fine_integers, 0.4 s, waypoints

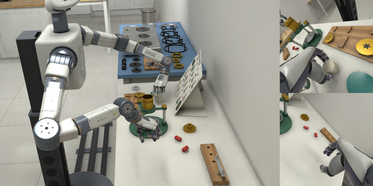R 436 -344 174, 0 -1 -100, 97 24 0, 38, tips 15 20 124, 23 73 126, 6 73 125, -10 40 66, -22 40 59. L 535 301 46, 0 0 -100, 50 87 0, 49, tips 15 -13 125, 24 -77 126, 6 -77 126, -10 -40 66, -21 -39 59. Base. Camera 390 -1559 1047, 1 89 -47, 100 -4 -4
43591,-34419,17380,19320,24699,-31,3832,1471,1994,12405,2321,7317,12565,628,7334,12496,-980,4005,6583,-2159,3952,5921,53498,30105,4585,-8133,-30315,-55,4875,1539,-1312,12476,2365,-7702,12550,616,-7672,12555,-983,-3989,6642,-2117,-3899,5949,0,0,0

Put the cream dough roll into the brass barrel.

43591,-34422,17379,19319,24699,-32,3841,1459,2006,12406,2301,7326,12558,628,7328,12499,-984,4004,6567,-2138,3932,5869,53501,30109,4582,-8133,-30314,-56,3001,1534,-1726,12383,2367,-7386,12552,615,-7328,12475,-1071,-3999,6612,-2087,-3899,5946,-3,-5,-3
